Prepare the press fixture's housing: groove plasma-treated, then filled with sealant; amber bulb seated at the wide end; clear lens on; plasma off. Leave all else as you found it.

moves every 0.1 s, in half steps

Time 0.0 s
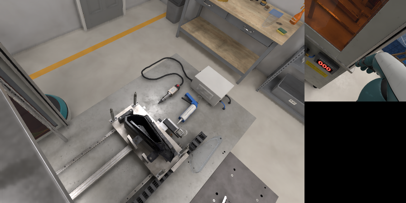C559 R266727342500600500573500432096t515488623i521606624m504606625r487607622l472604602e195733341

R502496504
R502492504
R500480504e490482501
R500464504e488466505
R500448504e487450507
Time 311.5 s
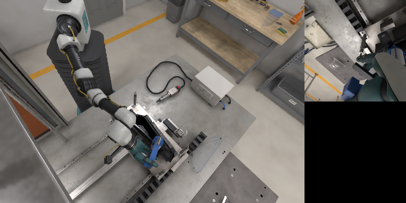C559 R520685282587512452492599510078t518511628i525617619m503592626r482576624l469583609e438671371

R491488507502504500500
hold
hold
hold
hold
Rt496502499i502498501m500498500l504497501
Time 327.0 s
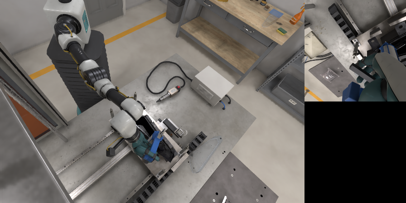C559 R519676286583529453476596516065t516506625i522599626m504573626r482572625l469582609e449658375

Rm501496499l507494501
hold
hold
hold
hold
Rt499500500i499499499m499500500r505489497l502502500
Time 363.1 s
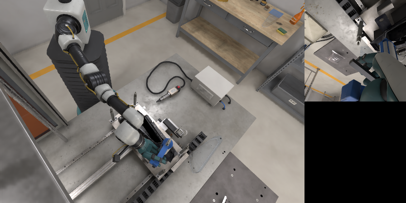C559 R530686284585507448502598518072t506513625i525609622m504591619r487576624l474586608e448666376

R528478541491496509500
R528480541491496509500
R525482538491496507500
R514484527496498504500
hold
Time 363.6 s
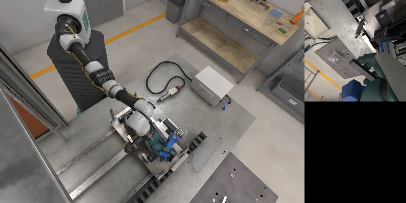C559 R539684291586509450494599508072t506513625i525609622m504591619r487576624l474586608e454666380

R491490509
hold
hold
Rt500514500i496490503m499494503
Rt500515500i496487504
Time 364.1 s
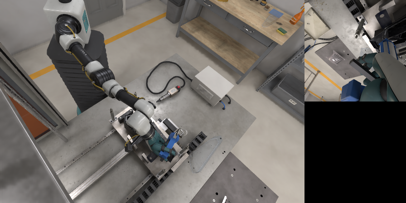C559 R539683291586509450494599508071t506513625i525609623m504591619r487576624l474586608e454666381

Rt500516500i499486503m499489499
Ri502486502m500488497
Ri503486502m500488497
Ri503486501m501488496
Ri503485500m501489496
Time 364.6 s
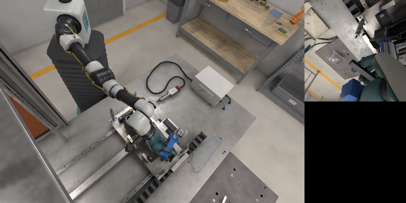C559 R539683291586509450494599508051t505514626i525586627m504572618r487575624l474586608e454666381

Ri503485499m501489495
Ri501486499m500489495
Rt501517499i498486498m500489494r500489498
Ri497488498m500489494
hold
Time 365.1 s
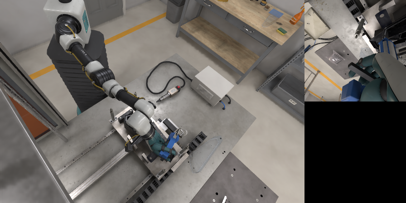C559 R539683291586509450494600508041t504513626i527573626m504565614r488572623l475584608e454666381

hold
hold
Ri501508500m500506498
Ri502514501m501506498
Ri502514500m501506498
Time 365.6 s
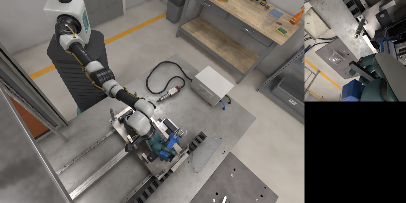C559 R539683291586509450494600508047t504514626i528581626m504570614r487574623l475585608e454666381

Rt501516499i497514499m502509501r500488498
Rt500515499i495514498m501511503
Rt500514499i495514497m501511503
Ri499513496m499512502r501486498
Rt499513499i502508498m498509502l503492501
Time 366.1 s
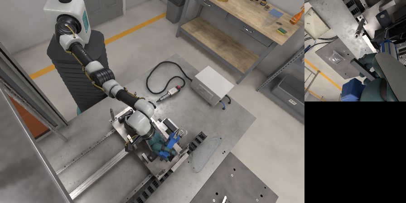C559 R539683291586509450494600508062t505515626i523601624m506583617r487576623l474586608e454666381

Ri503503500m499505503
hold
hold
hold
R500490518498494502500
R510488527494486503500
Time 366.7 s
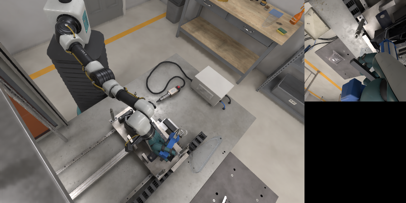C559 R539683291587509451493600507068t505516625i526606623m505590620r487576623l474586608e454666381

R517486534491482505500
R517486536491482505500
R517486536491484505500
R515488537491484505500
R515488535491484505500
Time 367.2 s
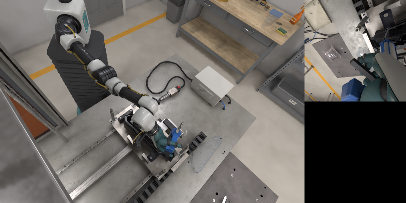C559 R546682298592510463488599496068t505516625i526606623m505590620r487576623l474586608e457665383

R513488535491482507500
R513488537491482507500
R513490539491482505500
R510492541491482505500
R509492537491484505500
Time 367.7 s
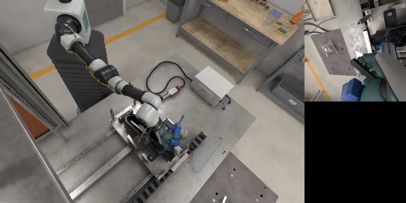C559 R551681306596512476484597484068t505516625i526606623m505590620r487576623l474586608e459666385

R502492526
R497492516500496502500
hold
hold
R491492507502500500500
hold
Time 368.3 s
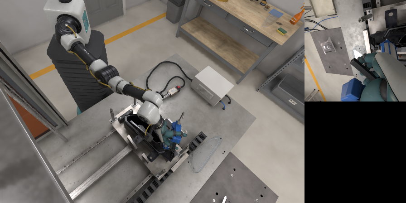C559 R552681308597513480483597480068t505516625i526606623m505590620r487576623l474586608e459668386

hold
Rt500515499i495488502m499494503
Rt500516499i496487503m498494503
Ri499486503m499488498
Ri502486501m500487497
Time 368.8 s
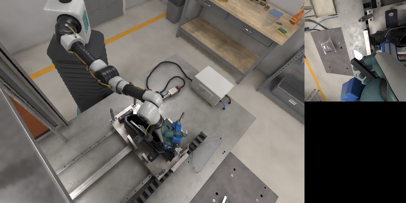C559 R552681308597513480483597480055t506516626i523592626m503580620r487576624l474586608e459668386

Ri503486501m501488497
Rt499516499i503486500m501488496
Ri503486499m501489495
Rt500517499i502486499m500489495
Rt501518499i499486498m500489494r500488498
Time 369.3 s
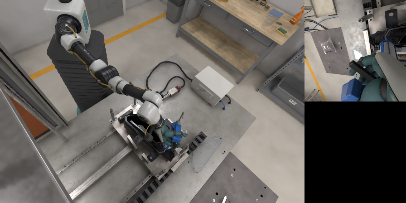C559 R552681308597513480483597480042t504515626i528576626m504566616r487573623l475584608e459668386

Rt502518499i496487498m500489494r500489498
hold
hold
hold
Ri501508500m500506498
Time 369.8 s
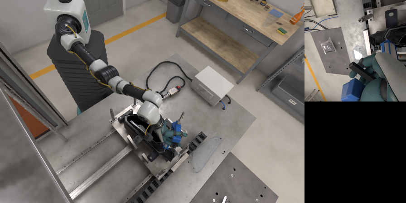C559 R552681308597513480483597480039t504515626i525572625m504564614r487571623l474583609e459668386

Ri501513501
Ri501514501m501506498
Rt499516499i498514499m502509501r501488498
Rt498515499i495514498m503511504r501486498
Rt498514498i494514497m503511503
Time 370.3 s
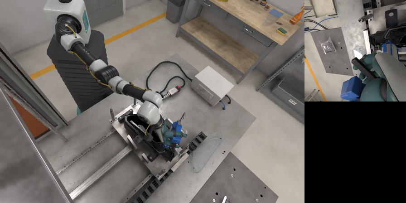C559 R552681308597513480483596480057t506517626i522597624m506579616r487576624l474585608e459668386

Rt497514498i499514496m501512502r501485497
Ri503508498m498510502l504493501
Rm497505503
hold
hold
hold
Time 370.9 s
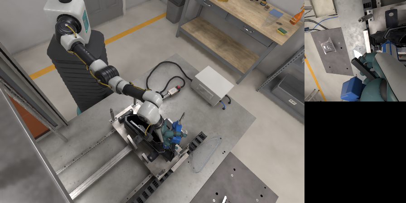C559 R552681308597513480483596480066t505518626i524608622m504589620r487575623l474585608e459668386

R487494509502498498500
R483494511502494496500
R483494511
hold
R491490507502500498500
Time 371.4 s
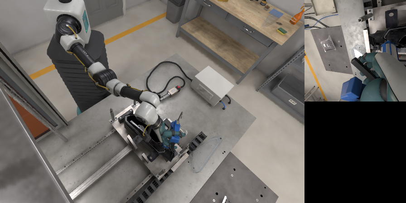C559 R551681309598511482485597479066t505518626i524608622m504589620r487575623l474585608e456672384

R493492507
hold
hold
hold
Ri497492503m500494503
Ri497487503
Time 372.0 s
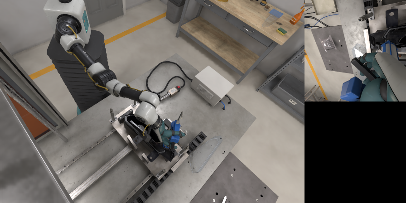C559 R551681309598510482486597479066t505518626i524607622m504589620r487575623l474585608e455673384

Ri499486503m499494503
Ri502486502m500488498
Ri503486501m500488497
Ri502486500m500488497
Ri502486500m500490499
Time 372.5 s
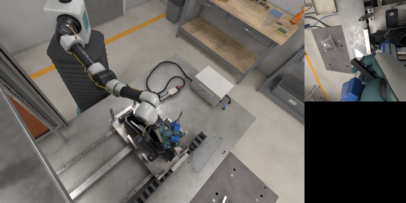C559 R551681309598510482486597479048t504517625i524586626m504573620r487575623l474585608e455673384

Ri501486499m500491499
Rt501515499i500486499m500491498r500488498
Rt502516499m500491497l502494501
hold
hold
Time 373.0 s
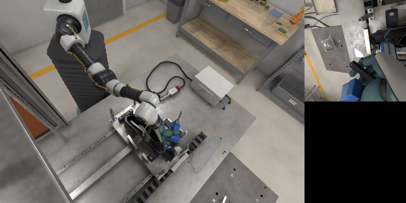C559 R551681309598510482486597479040t503515625i526574626m503565619r487571623l475583609e455673384

hold
hold
Ri501508500m500507499l502494501
Ri501514500m500506498l501492501
Ri501514500m501506498
Rt500515499i500514499m502507499r501488498
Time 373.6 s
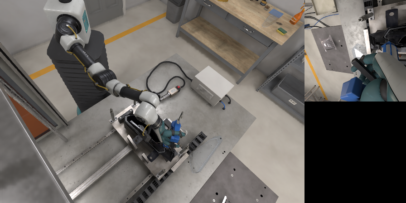C559 R551681309598510482486597479050t505516626i527589626m504572617r486573623l473584609e455673384

Rt498515499i499514498m502509501
Ri500514497m500511501l503492501
Rt497515498i502511497m499511501
Ri502506499m498509501l504492501
Rt497515498m499505500r501486497
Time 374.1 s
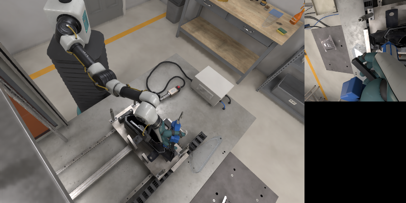C559 R551681309598510482486597479066t504517625i528607622m504588619r486574623l473584609e455673384

hold
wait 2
R487492515504494498500
R482492524506490497500
R482492522506492497500
hold
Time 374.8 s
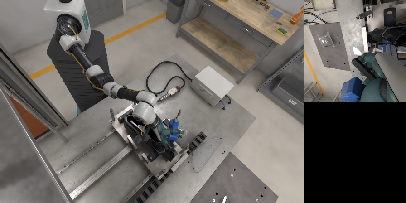C559 R549681312599509487488597480066t504517625i528607623m504589619r486574623l473584609e451677381

hold
hold
hold
R493492505
Ri493491502m500494503
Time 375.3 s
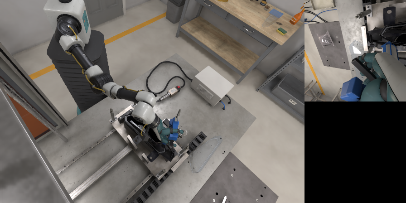C559 R550681312599509487489597480066t504517625i528607623m504589619r486574623l473584609e451677381

Ri493487503
Ri496487503m499494503
Ri502486502m500488497
Ri503486501m500488497
Ri504486500m501488496
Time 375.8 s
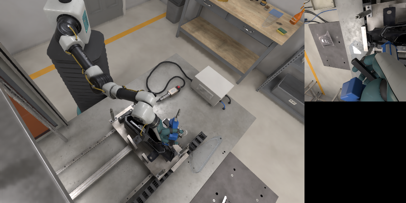C559 R549681312599509487489597480051t504517625i523590626m503576620r486574623l473584609e451677381

Ri503486499m501490497
Rt500515499i502486499m501490497
Ri500486499m500490497r500488498
Ri498487498m500490496r500490498l502492501
Rt501517499i496487498m500490496l502493501
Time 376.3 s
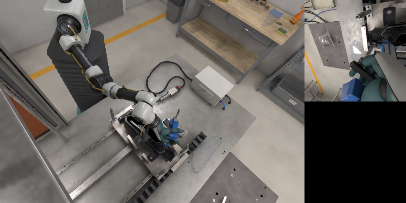C559 R549681312599509487489597480039t502515625i526574626m504564616r487571623l474583610e451677381

hold
hold
hold
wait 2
R490490505
R487490507
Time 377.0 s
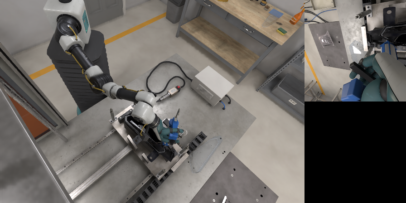C559 R549681312599509487489597480037t501515625i524571625m504562616r486570623l474582610e451677381

hold
hold
hold
R495492506
Ri500503500m500502499
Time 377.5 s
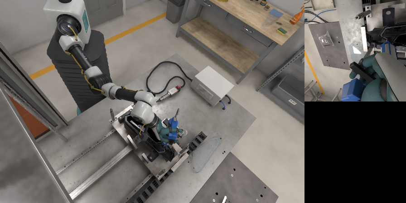C559 R548680312599509487489597480037t501515625i524571625m504562616r486570623l474582610e450678380

Ri501513501m500506498
Ri501514501m501506498
Rt500517499i500514500m502506498
Rt499515499i496514499m503511504r501488498
Rt498515499i495514498m502511504
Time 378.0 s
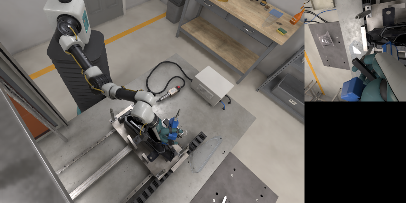C559 R549680312599509487489597480052t504516625i524592626m505574615r486574623l473584609e450678381

Ri496514497m500512503l504492501
Rt497515498i502513496m498512501
Ri504509498m498507501r501486497
hold
hold
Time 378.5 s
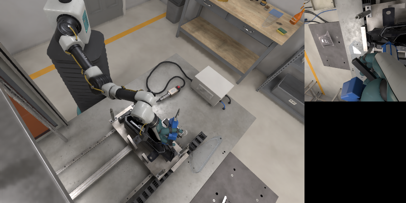C559 R549680312599509487489597480068t503517625i524610622m504589619r486574623l473585609e450678380

hold
R493496509502496498500
R493498515502494498500
R491498513502494498500
hold
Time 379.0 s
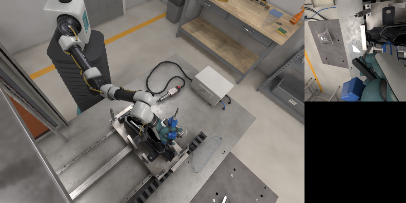C559 R548681314599508490490597480068t502517625i524610622m504589619r486574623l473585609e448679380

hold
hold
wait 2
Ri497490503m499494503
Ri497487504
Ri499486504m500488498
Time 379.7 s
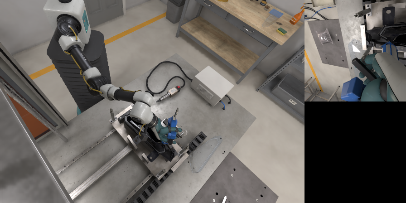C559 R548681314599508490491597480061t502517625i522602625m503584622r486574623l473585609e448679379

Ri502486502m500488497
Ri504486502m500488497
Ri504485501m500490497
Ri503485500m501490497
Rt500515499i502486500m501490497r501488498
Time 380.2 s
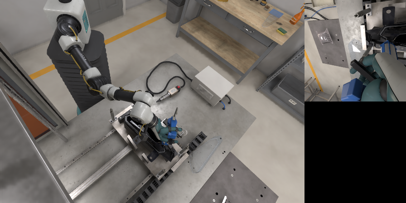C559 R548681314599507490491597480045t501516625i526583627m504568617r486572623l474584609e448679379

Rt501516499i500486499m501491497l503492501
Ri497487498m500491497r500490498l502493501
hold
hold
Ri499497500m500497499
Ri502514500m501506498
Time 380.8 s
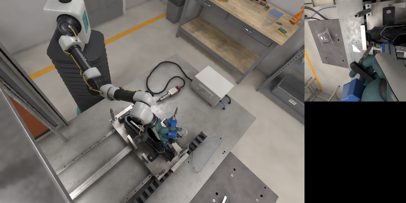C559 R548681314599507490491597480039t500515625i525574626m504564616r486570623l474583610e448679379

Ri501513500
Ri500514500m502506498
Rt499515499i496514498m502511504r501488498
Ri495514498m501511504
Rt498514499i496514497m499512503l504492501
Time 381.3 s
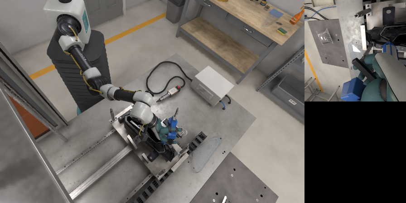C559 R548681314599507490491597480057t502516625i523598625m506578618r486573623l473584610e448679379

Ri502511497m498511501
Ri504508498
hold
hold
hold
R491494513504496498500
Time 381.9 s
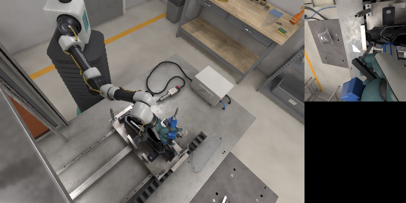C559 R548681314599508490491597480069t502516625i526611622m504589619r486574623l473585610e448679379

R488494521504492496500
R488496521504492496500
R491494513
hold
hold
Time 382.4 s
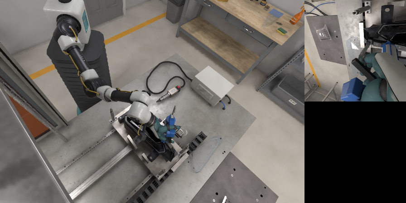C559 R547681316600506494493598480069t501516625i526611622m504589619r486574623l473585609e444681377

R497494506504500500500
hold
hold
Ri496491503m499494503
R496494504i496487504
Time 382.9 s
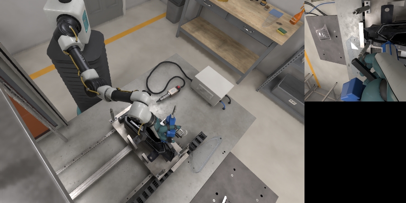C559 R547681316600506494493598480066t501515625i523606624m504586621r486574623l473585609e444681378

Ri498486504m500488498
Ri502486503m500488497
Ri503486502m500488497
Ri504485502m500490498
Ri504485501m500490498
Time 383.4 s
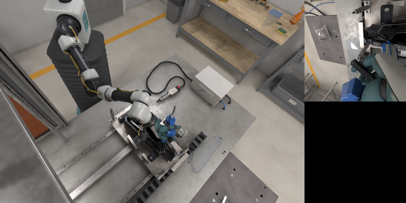C559 R547681316600506494493598481048t501515625i526587628m504569618r486572623l474584610e445681378

Ri503485500m501491497r501488498
Rt499516499i500486500m501490497
Rt501516499i497486499m501490496r500490498l502493501
hold
hold
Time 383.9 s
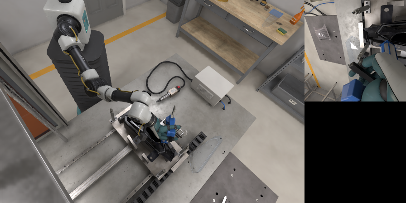C559 R547681316600506494493598480040t499514624i526575628m505562616r486570623l474583610e445681378

hold
hold
hold
R496492504
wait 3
Ri502514500m501506498
Ri501512500
Ri499514499m501506498
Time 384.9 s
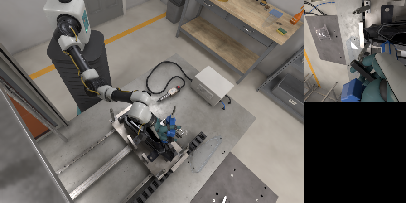C559 R547681316600506494493598480049t500514625i527588628m505568614r486572623l474584610e445681378

Rt500516499i495514498m501511504r500489498
Rt500515499i495514497m500511504
Rt499515499i494514496m499512503
Ri500513495m499512502r501487497l504492501
Ri504508497m499509501
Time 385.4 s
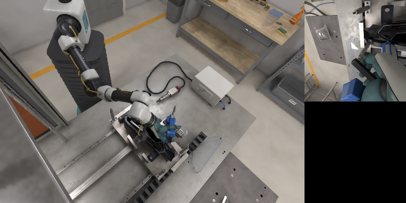C559 R547681316600506494493598480068t500515625i522609622m505586619r485573623l473584610e445681378

hold
hold
R493494509506498499500
R491494515506494499500
R486494517506492499500
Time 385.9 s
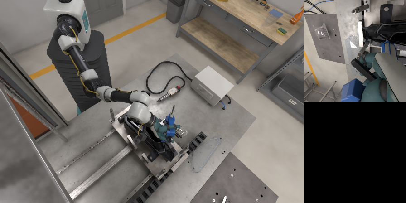C559 R547681317600506496494598481070t500515625i525611622m505589619r486573623l473585610e443681377

R486494517506492501500
R489492513
R493492509506498501500
R495492506506500499500
hold
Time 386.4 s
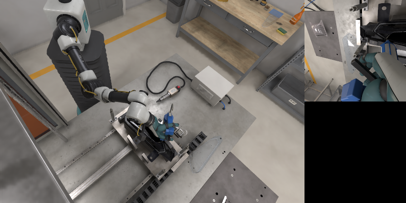C559 R546682319600506500494598482070t500515625i525611622m505589619r486573623l473585610e441682376

hold
hold
Ri496488503m499494503
Ri497487504m498494503
Ri499486503m499488497
Ri502486502m500488497
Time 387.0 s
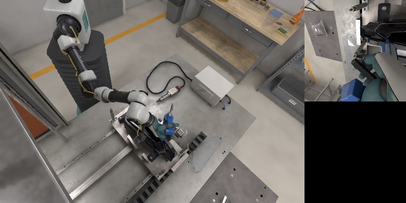C559 R546682319600506500494598482057t500515625i523596626m503578619r486573623l473585610e441682375

Ri503486501m501488496
Ri501486501m501490498
Ri500486500m501491498
Ri499486499m500491498
Ri499486499m500491498
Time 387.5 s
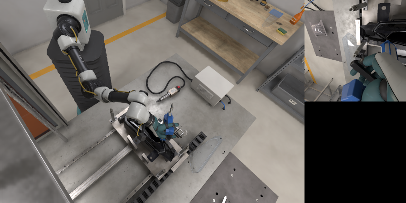C559 R546682319600506500494598482043t499514624i525577626m504566617r486571623l474584610e441682376

Rt501516499i499487498m500491497r501489498
hold
hold
Ri501508500m500506498
Ri501514501
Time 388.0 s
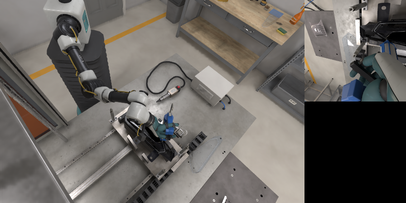C559 R546682319600506500494598482043t499514624i525578625m504567615r486571623l474584610e441681376

Ri501514500m501506498
Rt501515499i498514499m502510502r501488498
Rt500515499i497514498m502511503
Ri499514498m501512503r501487497
Rt499514499i501510498m499512502
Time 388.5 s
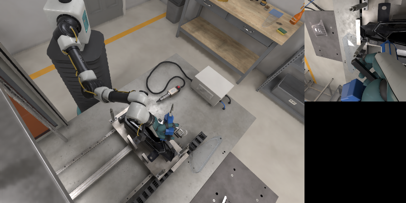C559 R546682319600506500494598482061t500515624i524601624m506582618r486573623l474585610e441682375

Ri502507498
Ri501505499
hold
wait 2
R498492520502498502500
R501492532502496504500
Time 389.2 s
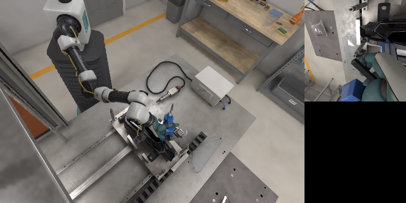C559 R546682319600506500494598482068t499515624i525607623m505589619r486572623l474585610e441682376

R501494530502496504500
hold
hold
hold
hold
hold
